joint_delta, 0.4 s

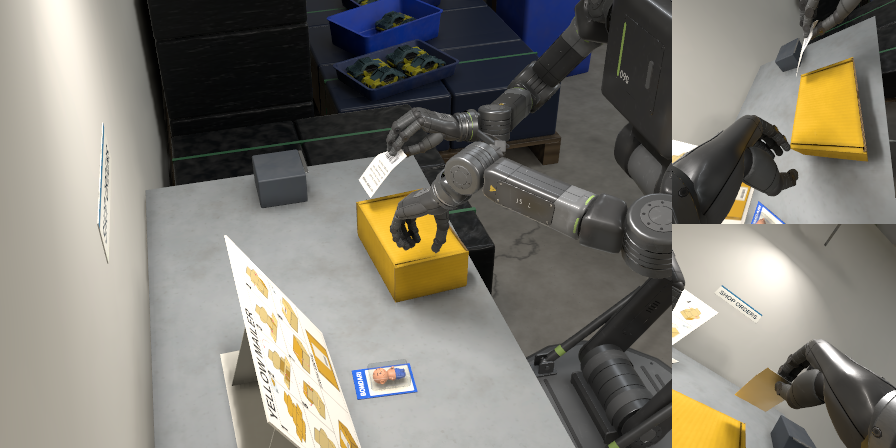R joints 17 34 -47 119 -49 -50 77, 506 -120 203, 84 8 -53, 53 5 85, 0, tips 15 42 123, 21 53 125, 4 54 125, -12 49 121, -28 51 109. L joints 68 44 -72 96 73 -59 1, 513 136 161, -1 2 -100, -66 75 3, 29, tips 15 -23 124, 21 -66 125, 4 -67 125, -12 -67 122, -27 -69 109. Torso joints 350. Base. Camera 842 1338 1085, -11 -81 -58, -98 17 -5

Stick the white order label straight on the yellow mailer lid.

R505381431479442446443501t500507497i499494498m499497499r500501500l500501500 L500499500500499500501489t500493500i500503500m500505500r500503500l500503500 B500500500
